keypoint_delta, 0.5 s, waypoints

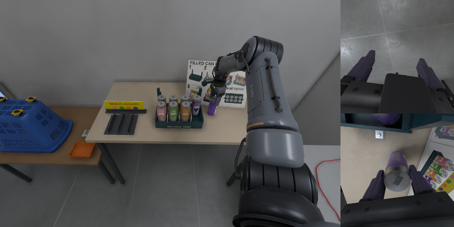R 277 606 722, 0 100 0, -26 0 97, 52. L -451 776 -82, 0 100 0, 34 0 94, 94. Base. Head -70 45. Camera 1522, 0 71 71, 100 0 0

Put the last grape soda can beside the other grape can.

R480420469481500509519500495 L500499500 B500500500 E502501
